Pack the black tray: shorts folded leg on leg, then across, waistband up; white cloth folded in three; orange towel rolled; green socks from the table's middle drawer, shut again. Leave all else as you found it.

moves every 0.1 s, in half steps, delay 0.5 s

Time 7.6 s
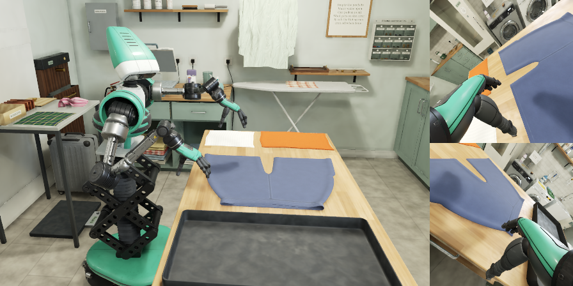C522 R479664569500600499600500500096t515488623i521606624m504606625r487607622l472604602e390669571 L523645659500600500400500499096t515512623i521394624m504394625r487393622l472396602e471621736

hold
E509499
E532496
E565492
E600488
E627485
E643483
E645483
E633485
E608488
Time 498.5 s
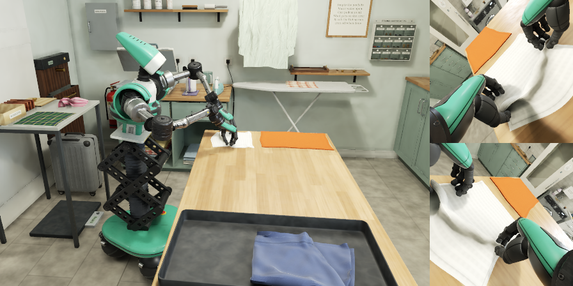C522 R520685704501600500596499527004t515536624i520555625m504557625r487551622l472553609e441639632 L518685750495600501405495530043t515481624i521425625m504422625r488427622l473426609e470609834

Rt503527486m500491496l500498500 Lt501492498i500509499m500506500r499506500l500505500
Rt503528486i498482492 Lt501491497i500511498m500505500r499505500l500505500
Rr500499500 Lt501489496i499512497m500505500r500505500l500504500
Lt501487494i499513496m500505499r500505500l500505500
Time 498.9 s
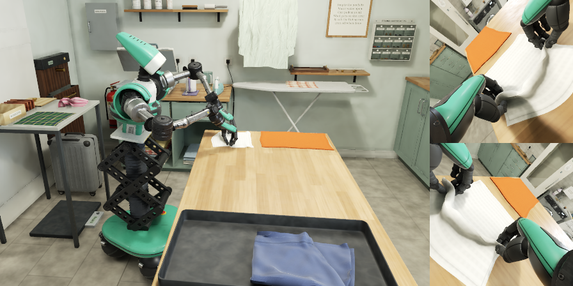C522 R520685704501600500596499527000t516540623i521553625m504555625r487550622l472552609e441639632 L518685750495600501405495530003t517453617i520439622m504431623r488429622l473428609e470610834

Rm501491496r500499500 Li499514495m500505499
Lt501486494m500505499r500503500l500503500
Lt501485493i500515495m500505499l500502500
L500504502m500506499r500502500
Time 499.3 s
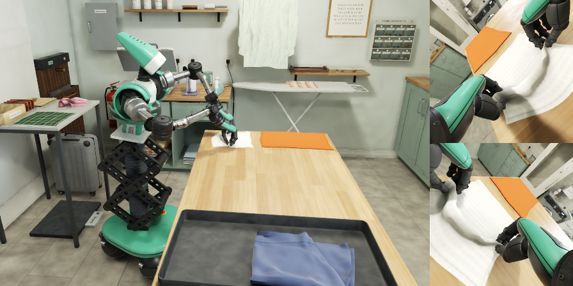C522 R520685704501600500596499527000t515540623i521553625m504554625r487549622l472550609e441639632 L518685750495600501405495530000t517453618i521440624m504438623r487436622l472434609e470609834

Lt501485492i499516494m500506498l500502500
Lt501484492m500507498r500502500
Li499516494l500502500
hold
Lt502483492i499517494r500501500
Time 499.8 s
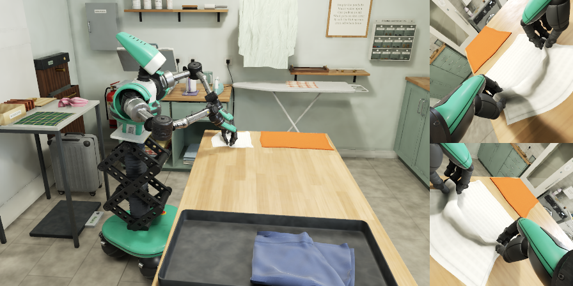C522 R520685704501600500596499527000t515540623i520553625m504554625r487548622l472550609e441639632 L518685750495600501405495530000t517452619i522440625m504439624r487442622l472440609e470609834

hold
Ll500501500
Lt502482491i500518493m501508497r500501500
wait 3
Ll500501500
hold
hold
Lr500501500
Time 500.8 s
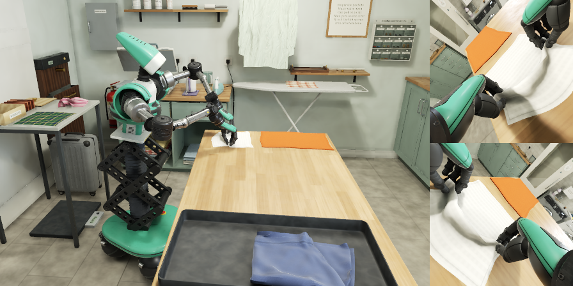C522 R520685704501600500596499527000t515540623i520553625m504554625r487548622l472550609e441639632 L518685751495600501405495530000t517452620i522440625m504440624r487445622l472444609e470609834

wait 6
R500502498
L500504500
R500498498 L500500500
R500496498l500499500 L500498500
R500494498 L500496500
R500492500 L500492500i498519493
R500492500 L500490500
R500492500 L498492500
R500494500 L498494500t502481490m500508497
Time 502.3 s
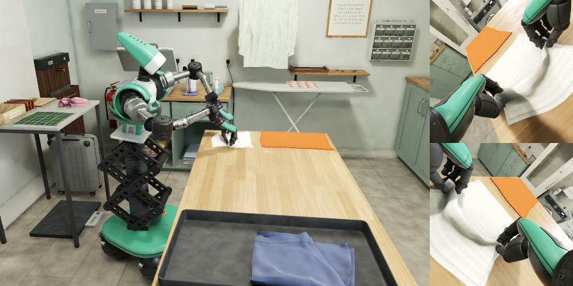C522 R520684704500600500596500527000t515540623i520553626m504554625r487548622l472550609e441639632 L518685751494600501405494530000t517452620i522440625m504440625r487446622l472444609e470609834

R500494500 L500496500
Li500519492r500501500l501501500
L500498500
Lt502480490
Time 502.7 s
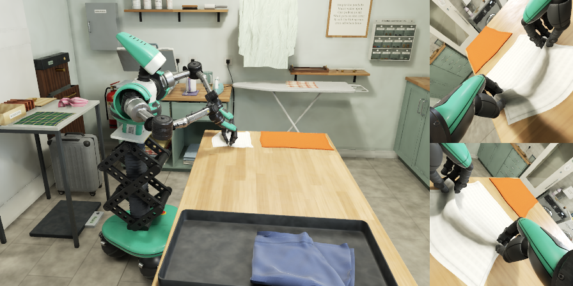C522 R520683704500600500596500527000t515540623i520553626m504554625r487548622l472549609e441638632 L518683751494600502405494530000t516452620i520440626m504441624r487446622l472444609e470609834

hold
hold
Li498520492
hold
